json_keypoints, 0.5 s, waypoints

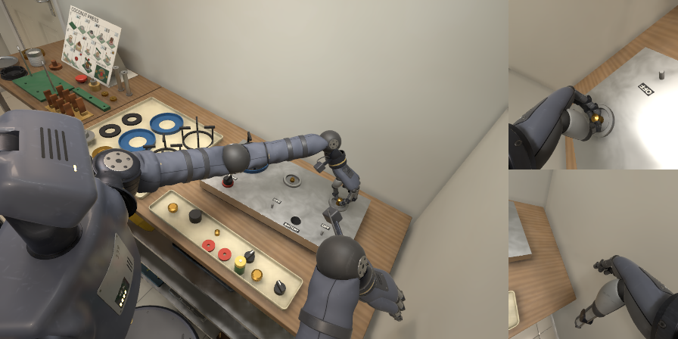R 608 -58 273, 0 0 -100, 100 0 0, 96, tips 15 -12 123, 21 106 124, 4 106 125, -13 107 122, -28 104 102. L 734 356 85, 0 0 -100, -79 61 0, 9, tips 14 -35 124, 25 -58 126, 7 -59 125, -10 -42 56, -22 -42 51. Base. Camera 323 -285 871, 10 70 -71, 99 -6 9
{"right": {"points": [608.3, -58.4, 392.8, 550.1, -58.5, 272.9, 666.1, -58.5, 272.7], "thumb": [15.0, -12.0, 123.1], "index": [21.1, 105.6, 124.2], "middle": [4.0, 106.3, 125.3], "ring": [-12.5, 106.7, 121.6], "little": [-28.1, 104.4, 102.2]}, "left": {"points": [733.8, 356.8, 205.2, 722.2, 365.3, 85.2, 745.1, 347.6, 85.2], "thumb": [14.4, -34.5, 123.9], "index": [24.6, -57.8, 125.8], "middle": [6.7, -59.1, 125.0], "ring": [-10.3, -42.1, 56.2], "little": [-21.8, -41.7, 51.3]}, "base": [0.0, 0.0, 0.000]}

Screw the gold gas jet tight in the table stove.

{"right": {"points": [607.7, -58.6, 393.1, 549.5, -58.7, 273.2, 665.5, -58.7, 273.0]}, "left": {"points": [733.7, 355.0, 204.9, 714.8, 357.5, 85.0, 751.1, 352.7, 84.8], "thumb": [14.4, -30.4, 124.3], "index": [24.7, -62.5, 125.8], "middle": [6.6, -63.3, 125.3], "ring": [-10.2, -41.5, 55.9], "little": [-21.4, -41.7, 51.2]}}
